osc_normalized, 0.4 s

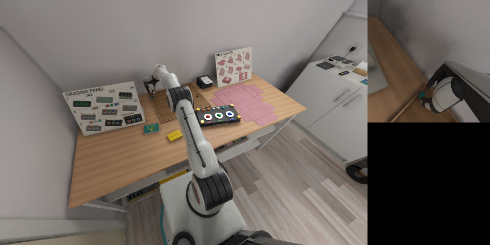R 928 43 57, 7 4 -100, 92 39 8, 16, tips 21 40 177, 22 93 178, 9 62 105, -14 57 94, -31 56 85. Base. Camera 13 126 731, 57 -25 -78, -40 -92 0

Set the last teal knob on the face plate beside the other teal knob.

[0.000, 0.014, -0.132, -0.005, -0.010, -0.014, 0.80, 0.001, 0.006, -0.003, 0.001, -0.003, 0.001, 0.000, 0.000, 0.000, 0.000, 0.000, 0.000, 0.006, -0.001, 0.001, 0.000, 0.000, 0.000]
